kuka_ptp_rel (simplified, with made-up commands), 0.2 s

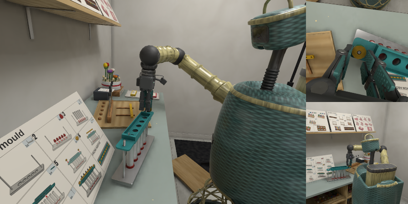R joints 116 27 91 117 116 91 -97, 530 60 182, 1 1 -100, -13 99 1, 29. Torso joints 406. Base. Camera 282 745 474, 28 -89 -35, -94 -33 8

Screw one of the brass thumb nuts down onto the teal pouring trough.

PTP_REL {A1 -0.16, A2 0.02, A3 -0.16, A4 0.12, A5 -0.21, A6 -0.17, A7 0.02}
GRIP(21.4)
